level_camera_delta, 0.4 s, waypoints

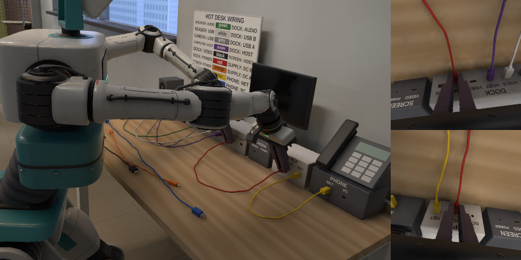R 306 473 1019, 40 87 28, -57 0 82, 11. L 156 473 1237, 40 87 29, -57 0 82, 11. Base. Camera 1284, 2 34 94, 100 -6 0

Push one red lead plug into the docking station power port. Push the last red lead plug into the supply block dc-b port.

R513501509502500497489 L514501510502500497489
